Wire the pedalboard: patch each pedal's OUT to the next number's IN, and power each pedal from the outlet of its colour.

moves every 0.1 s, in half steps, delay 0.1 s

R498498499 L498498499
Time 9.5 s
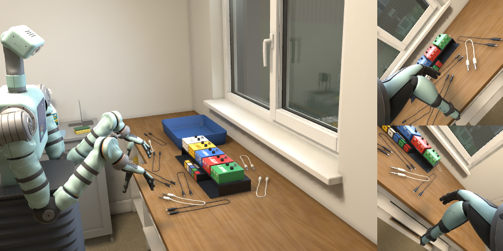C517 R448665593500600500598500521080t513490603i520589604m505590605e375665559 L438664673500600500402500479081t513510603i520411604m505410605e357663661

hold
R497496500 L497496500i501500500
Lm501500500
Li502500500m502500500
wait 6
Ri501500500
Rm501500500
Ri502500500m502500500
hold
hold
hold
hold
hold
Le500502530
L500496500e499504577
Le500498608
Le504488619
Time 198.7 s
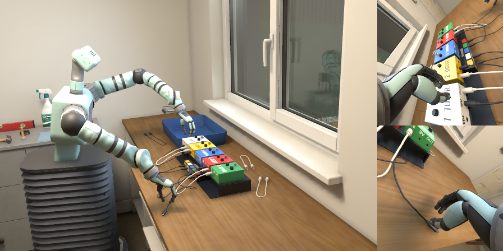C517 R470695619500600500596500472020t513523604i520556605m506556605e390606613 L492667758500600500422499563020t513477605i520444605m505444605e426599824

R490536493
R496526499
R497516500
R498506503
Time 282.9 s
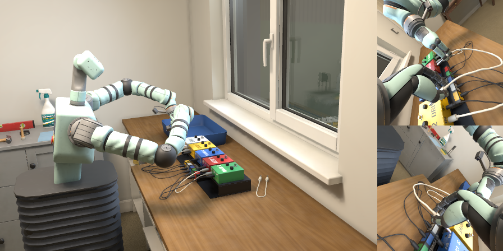C517 R479666702501600500458500591006t512528605i520546606m504549606e472642614 L479660730501600500452501588007t513471604i520454605m505450605e411607794

R510572546 L475470493500560503500
R518558539 L479470481500560503500
R524544528 L484468472500558500500
R527528518 L486470466500556500500
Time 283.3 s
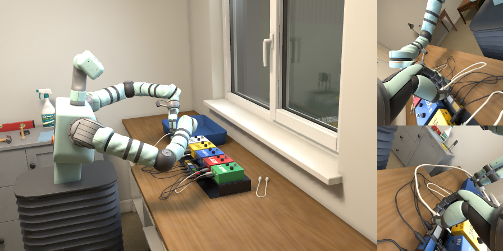C517 R482680712500600500458500591006t512528605i520546606m504549606e470651624 L475654728500600499496501600007t513471604i520454605m505450605e414610792

R525514510 L487474465502552501500e539490457
R515502504 L490478470502542501500e533490460
L493484480500528500500e526504470
R498496499500500497500 L496490489500514500500e516512482
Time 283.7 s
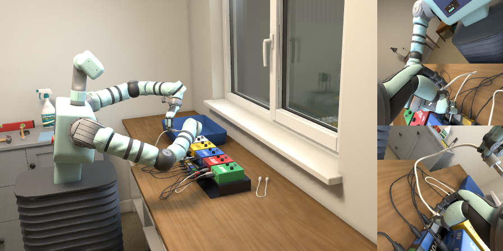C517 R487684714501600500458500591006t512528605i520546606m504549606e469652628 L473649721500600499531501595007t513471604i520454605m505450605e422609784

Le506504492
hold
L497496500
R498498499
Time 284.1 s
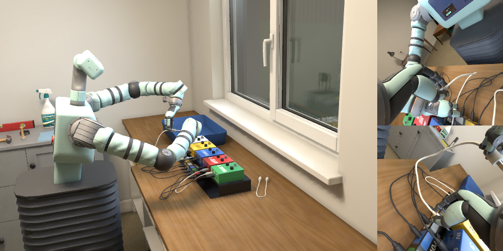C517 R487684714502600500458501591006t512528605i520546606m504549606e469651628 L473649721500600499534501594007t513471604i520454605m505450605e423610782

R504498498
R508498499502502501500
R510498500
R509496502
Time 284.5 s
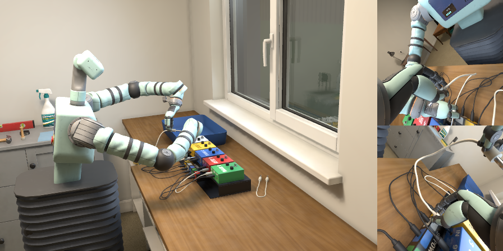C517 R488684714501600501459500591006t512528605i520546606m504549606e469651628 L473649721500600499534501594007t513471604i520454605m505450605e423610782

R508496503
R506496502
R504496501
hold
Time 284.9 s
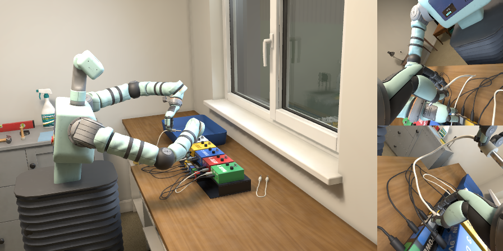C517 R491684714501600501459500591006t512528605i520546606m504549606e469651630 L473649721500600499534501594007t513471604i520454605m505450605e423610782

hold
hold
R506498502t503523491i498489495
R516498505
R524498506
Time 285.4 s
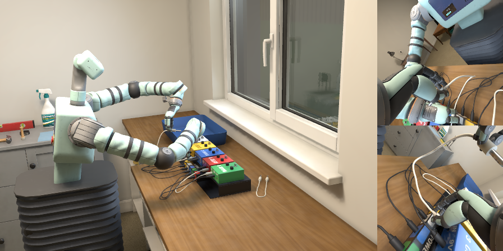C517 R491684715501600501459500591006t512528605i520546606m504549606e469651631 L473649721500600499534501594007t513471604i520454605m505450605e423610782

R526500505
R531500506
R534500506
R525500504
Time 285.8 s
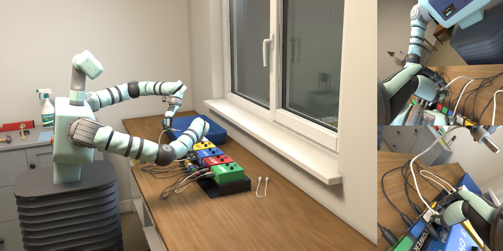C517 R496684716501600501458499591006t515529605i522547606m504549606e469649635 L472648721500600500534500594007t513471604i520454605m505450605e423610782

hold
hold
hold
R503500500t497519492i495488495m500489494
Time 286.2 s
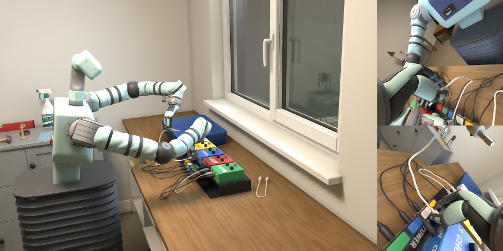C517 R498684717501600501458499591006t518530605i523549606m504550607e469648637 L472648721500600500534500594007t513471604i520454605m505450605e423610782

R493500500t496509496i496494497m500495496
R493500500t496498499i497502499m501502498
Rt496494500i499506500m501505499
Ri500506500m501506500
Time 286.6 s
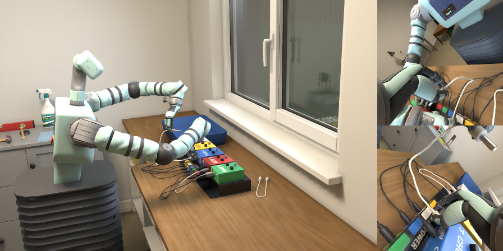C517 R497684717501600501458500591008t516529604i521549605m504550605e469648636 L473649721500600499534501594007t513471604i520454605m505450605e423610782

Rt497495500i499505500
Rt499498500i499502500m500502500
hold
R495496496t500501500i500499500m500499500
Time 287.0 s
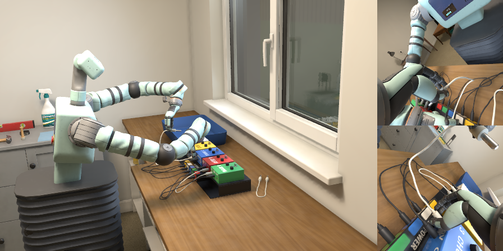C517 R497684717501600501459500591019t512523604i520555605m505556605e469649635 L473649721500600499534501594007t513471604i520454605m505450605e423609782

hold
hold
hold
R495478496t500499500i500501500m500501500 L494518498500488500500
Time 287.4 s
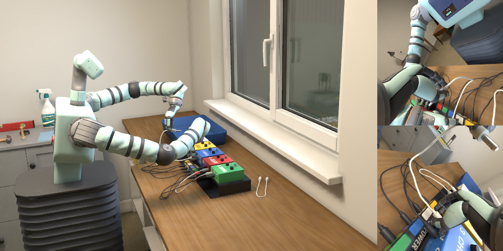C517 R497684717501600501459500591018t512524604i520555605m505555605e469649635 L473649721500600499534501594007t513471604i520454605m505450605e423609782

R489456494 L492542497501476498500
R479440491 L488562496501464498500
R475432490500506500500 L485576496500454500500
R494444501500524500500 L485580496500452500500
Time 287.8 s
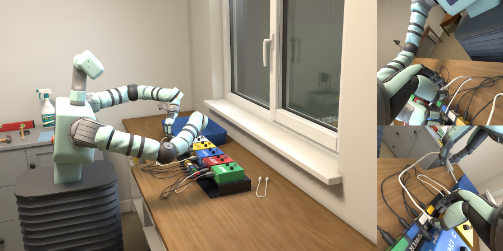C517 R494675715502600501459500591020t512523604i520555605m505556605e471646632 L471660720500600500513500599007t513471604i520454605m505450605e420614786

R521462516499542502500 L487576497500456497500
R534476524500548503500 L490560497500464497500
R538486527500546503500 L491540498500476500500
R533492520500538500500 L494520498500488500500
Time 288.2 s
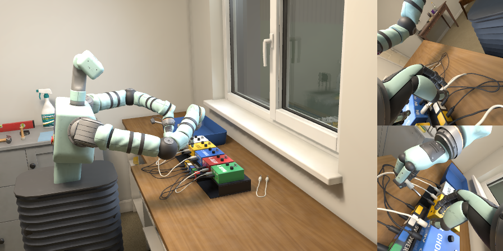C517 R499668719500600500489500599020t512523605i520555605m505556605e473641631 L469675720501600500483500599007t513471604i520454605m505450605e415621792

R520494513500526500500
R511494506500514500500
hold
hold
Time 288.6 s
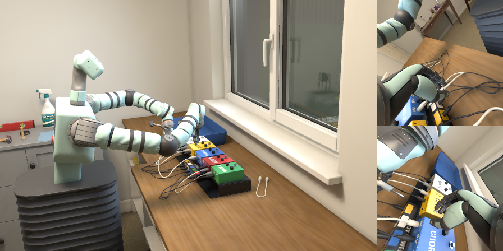C517 R503667722500600499505501600020t512523605i520555605m505556605e473639634 L469677720501600500480500598007t513471604i520454605m505450605e414622792

hold
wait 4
R505498481501498498500 L516506505501494496500e506502495
R515500461501496498500 L535516510502488494500e510508490
R524502440500494500500 L547522511502488494500e514516485
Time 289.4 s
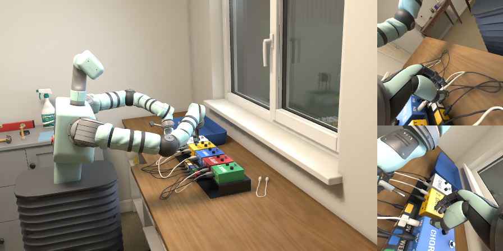C517 R504667720500600500505500600020t512523605i520555605m505556605e473639633 L470678720502600501478500598007t513471604i520454605m505450605e414622792

R529504426500494500500 L550522513500490493500
R529504424500494500500 L541518512501494496500
R527502430500492500500 L530512510
R520500445500494500500 L515504507
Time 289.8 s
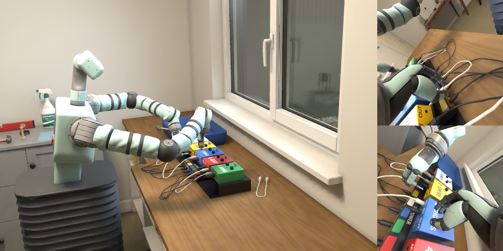C517 R510669706500600500500500600020t512523605i520555605m505556605e473641623 L481683723505600502471500596007t513471604i520454605m505450605e417626789

R512500461500496500500
R506498479
L497498500
hold
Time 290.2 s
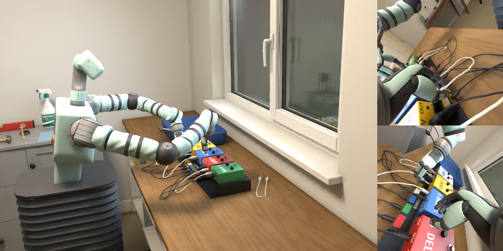C517 R514669697500600501497499600020t512523605i520555605m505556605e473641617 L483684724506600502471500596007t513471604i520454605m505450605e418627788

hold
hold
hold
L502496501498498506500
L506496502497496510500
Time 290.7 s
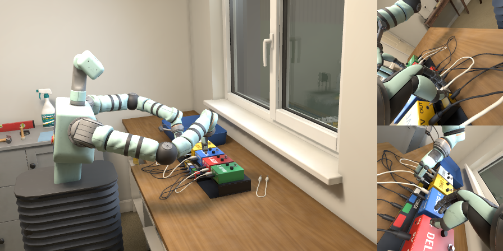C517 R514669697500600500497500600020t512523605i520555605m505556605e473641617 L483684724505600502471500596007t513471604i520454605m505450605e418627788

L509496502497496508500
L509496502
L508496503500500500500
L506496502
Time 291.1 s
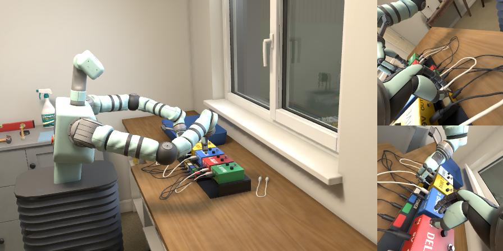C517 R514669697500600500497500600020t512523605i520555605m505556605e473641617 L485684725500600500469500595007t513471604i520454605m505450605e419627786

L504496501
hold
hold
hold
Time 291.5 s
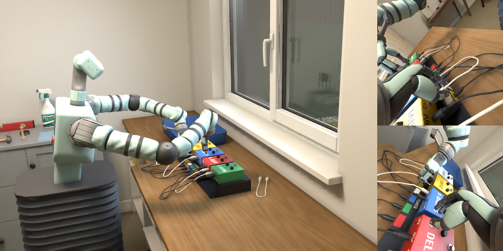C517 R514669697500600500497500600020t512523605i520555605m505556605e473641617 L486684725500600500469500595007t513471604i520454605m505450605e420628785

L508498503
L515498507t502479492i497510496m500511495
L520500507
L524500511
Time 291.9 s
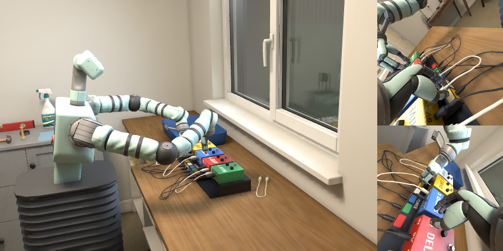C517 R513669697500600500497500600020t512523605i520555605m505556605e473641617 L489684726500600500469500595007t513471604i520453605m506450605e421628784

L527500514
L531498516
L529498515
hold
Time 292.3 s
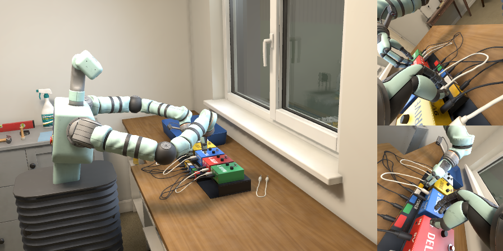C517 R513669697501600501497499600020t512523605i520555605m505556605e473641618 L493684727500600500470500595007t515470604i520452606m507450606e423630781

hold
hold
L513500510t500478491i497513495m498513494
L515500509t500478490
L515498509
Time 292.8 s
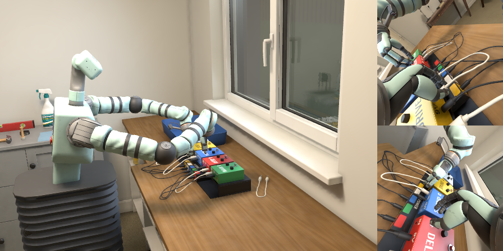C517 R513669697501600501497499600020t512523605i520555605m505556605e473641618 L493684728500600500470500595007t516470604i521451606m507449606e424630780

hold
hold
L503500502t499489496i498507497m498507497
L492500497t499500500i500501500m500501500
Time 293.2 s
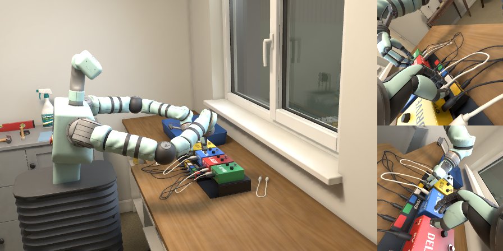C517 R513669697501600501497499600020t512523605i520555605m505556605e473641618 L493684728500600500470500595007t516470604i522451606m507449606e424630780

L492500497t500501500i500499500m500499500
L494498498t501501500i500497500m501498500
Lt501501500i500497500m500497500
Lt501502500i500496500m500497500
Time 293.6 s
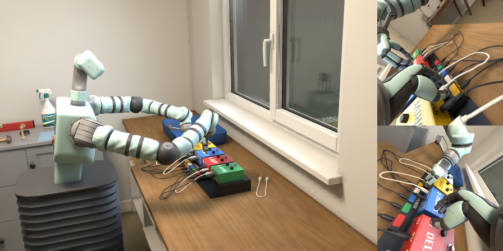C517 R514669697500600500497500600020t512523605i520555605m505556605e473641618 L493685727500600500469500595011t516472605i522450606m507448606e423630782

Lt499505500i499494500m500497500
Lt498504499i499496499m499498499
L498498499t497502500m499500499
R504484498500502500500t500505500i500495500m500495500 L497484498t498501500m499499500
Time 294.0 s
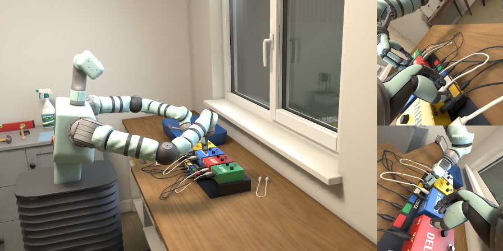C517 R514669697500600500497500600020t512523605i520555605m505556605e473641617 L493684727500600500469500595019t515476604i521445605m507445606e423629782

R510464497500506500500 L492460497m499499500e502476504
R516440495500512500500t500505500i500494500m500495500 L481438495t499500500i499500500e496460512
R525420494500516500500t500505500i500494500m500495500 L465420490t499500500e487452520
R528408494500516500500t500505500m500495500 L461404488e485446519
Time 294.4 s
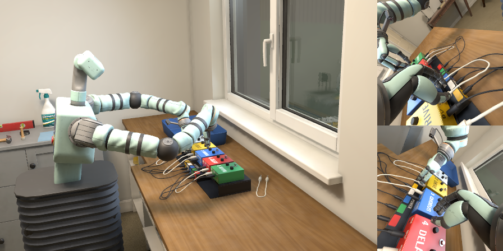C517 R517660696500600500503500600010t512528605i520550606m505551605e474637618 L490675726501600500469500595020t513477604i520444605m505444605e422624784

R528408494498516499500t501505499i499497499m500497499 L470396492e491444511
R525422494498514499500t500502500i500499500m500498500 L481392495e495444504
R519442495500512500500 L486392495e497446498
R511462496 L488406496e496452495
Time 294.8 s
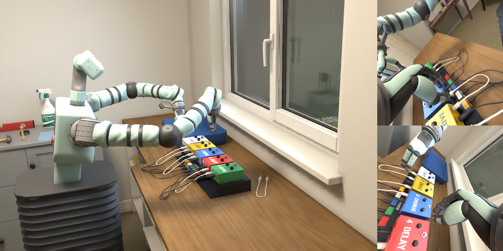C517 R523643695500600500514500599002t513532604i520547605m505547605e476625621 L484653725501600500469500595020t513477605i520445605m505444605e419611788

R502482497 L490428497
L492454497
R497498500 L496480499
hold
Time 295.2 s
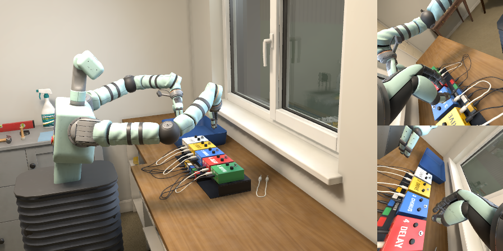C517 R524639695500600500516500599002t513532605i520547606m505547606e476621622 L483639724500600500469500595020t513477605i520445605m505444605e417602787

hold
R497496500500502500500
hold
hold
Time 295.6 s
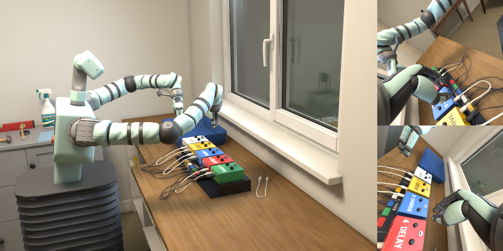C517 R525639695500600500517500599002t513532605i520547606m505547606e477621622 L483640724500600500469500595020t513477605i520445605m505444605e417602787

B500497501
B500489502
R498498496 B500477504
B500466506
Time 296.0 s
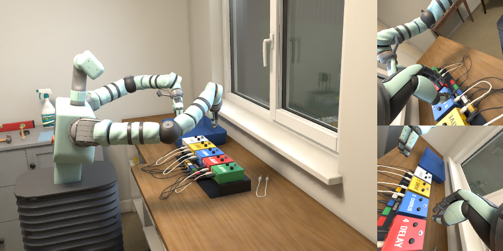C517 R525639693500600499516501599002t513532605i520547606m505547606e478621618 L484640722500600499468501595020t513477605i520445605m505444605e418602783

B500455507
B500447508
L499496494 B500441510
B500438511
